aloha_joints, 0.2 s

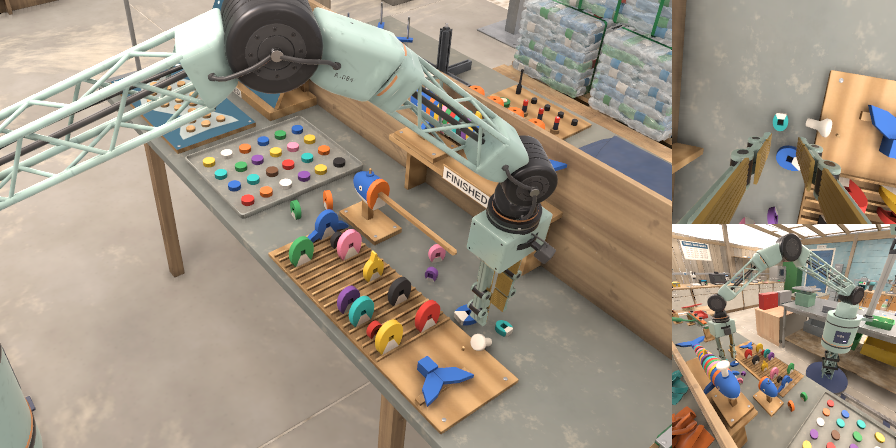R joints 54 62 67 7 50 59, 642 -781 44, 8 4 -100, -89 45 -5, 44. Torso joints 187. Base. Camera -346 -917 1027, 70 33 -63, 43 -90 0
[0.936, 1.090, 1.172, 0.116, 0.870, 1.027, 0.25, 0.187, 0.000, 0.000, 0.000]

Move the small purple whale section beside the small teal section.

[0.936, 1.049, 1.262, 0.178, 0.800, 1.137, 0.25, 0.187, 0.000, 0.000, 0.000]
